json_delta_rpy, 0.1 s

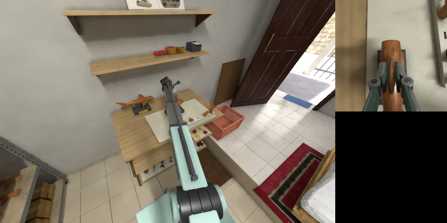R 815 -409 236, 0 -57 -82, -100 -1 0, 12. Base. Camera 28 130 877, 65 -36 -67, -48 -88 0

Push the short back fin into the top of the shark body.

{"arm": {"position": {"x": 0.0, "y": 0.2, "z": -2.9}, "grip": 0.00}}
